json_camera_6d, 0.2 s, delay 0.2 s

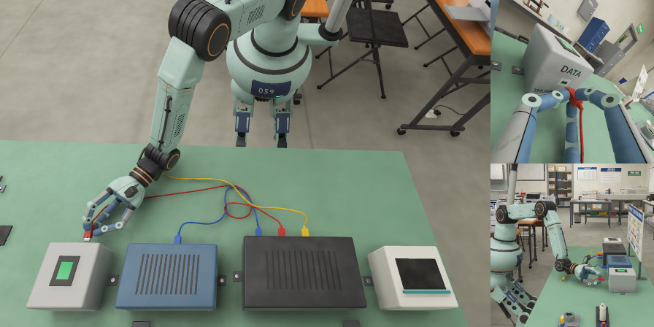R -372 159 659, -56 74 -38, -83 -54 17, 11, tips 0 -13 145, 12 6 145, -13 6 145. Base. Camera 713, 6 -53 -85
{"arm": {"position": [-0.372, 0.159, 0.659], "rotation": [0.078, -0.414, -0.907, -0.827, -0.535, 0.174], "gripper": 0.011, "thumb": [0.000, -0.013, 0.145], "index": [0.012, 0.006, 0.145], "middle": [-0.013, 0.006, 0.145]}, "base": [0.000, 0.000, 0.000]}

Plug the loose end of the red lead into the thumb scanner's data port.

{"arm": {"position": [-0.372, 0.160, 0.658], "rotation": [0.077, -0.413, -0.907, -0.829, -0.532, 0.172], "gripper": 0.008, "thumb": [0.000, -0.014, 0.145], "index": [0.010, 0.006, 0.145], "middle": [-0.010, 0.006, 0.144]}, "base": [0.000, 0.000, 0.000]}
